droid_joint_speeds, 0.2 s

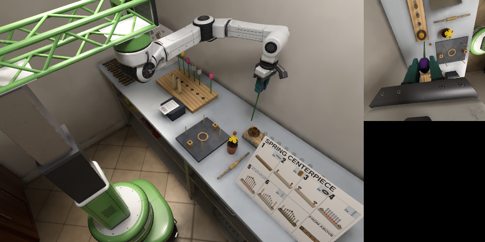R joints -11 89 85 84 -90 -96 -163, 763 -284 368, -3 2 -100, -100 0 3, 28. Torso joints 603. Base. Camera 51 -693 1057, 35 55 -76, 79 -61 -8

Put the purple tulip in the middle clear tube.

[0.82, 0.04, 0.00, -0.94, 0.04, 0.02, 0.13, 0.74, 0.004, 0.000, 0.000, 0.00]
